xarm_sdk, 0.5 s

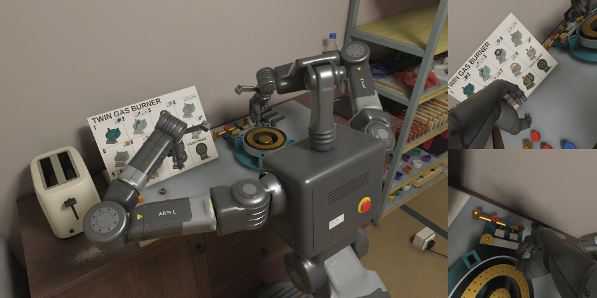R 535 -151 125, -14 5 -99, 93 -33 -15, 11, tips 15 34 124, 24 60 125, 6 60 126, -10 41 64, -22 40 58. L 422 252 168, 0 0 -100, -97 26 0, 34, tips 15 -23 124, 23 -71 126, 6 -71 126, -10 -40 66, -22 -39 60. Base. Camera -426 557 847, 71 -40 -59, -53 -85 -5
right.set_servo_cartesian([534.8, -150.8, 125.2, -171.2, -0.1, 70.7])
right.set_gripper_position(99)
right.move_thumb(14.9, 33.9, 124.2)
right.move_index(24.1, 60.1, 125.0)
right.move_middle(6.3, 60.0, 125.5)
right.move_ring(-10.0, 40.7, 64.1)
right.move_little(-21.8, 39.8, 58.1)
left.set_servo_cartesian([421.5, 251.6, 167.5, 180.0, 0.0, -104.9])
left.set_gripper_position(297)
left.move_thumb(15.2, -22.8, 124.2)
left.move_index(23.3, -71.5, 125.5)
left.move_middle(6.5, -71.1, 125.5)
left.move_ring(-10.0, -40.2, 66.0)
left.move_little(-21.6, -38.7, 59.5)
base.move(0.0, 0.0, 0.0)

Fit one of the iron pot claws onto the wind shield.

right.set_servo_cartesian([549.4, -202.2, 133.1, -175.0, -1.0, 78.8])
right.set_gripper_position(195)
right.move_thumb(14.9, 27.8, 124.3)
right.move_index(24.1, 65.1, 125.0)
right.move_middle(6.3, 65.0, 125.5)
right.move_ring(-10.0, 40.7, 65.0)
right.move_little(-21.4, 38.8, 59.4)
left.set_servo_cartesian([421.4, 251.9, 167.6, 180.0, 0.1, -104.9])
left.move_thumb(14.9, -22.0, 124.1)
left.move_ring(-10.0, -40.3, 65.5)
left.move_little(-21.4, -38.7, 59.5)
base.move(-0.1, 0.0, 0.0)
